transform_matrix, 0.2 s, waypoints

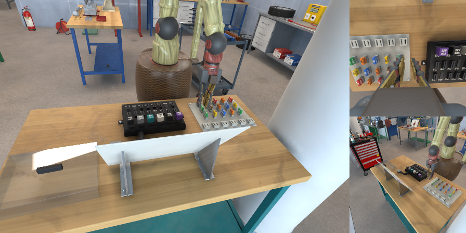R 445 145 106, 2 -1 -100, 13 -99 2, 20. Camera 1174 -132 606, -77 16 -61, 13 99 9
matrix: 0.991 0.133 0.016 0.445 0.133 -0.991 -0.014 0.145 0.014 0.016 -1.000 0.106; gripper: 0.020

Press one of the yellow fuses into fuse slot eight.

matrix: 0.991 0.131 0.006 0.420 0.131 -0.991 0.004 0.227 0.006 -0.003 -1.000 0.079
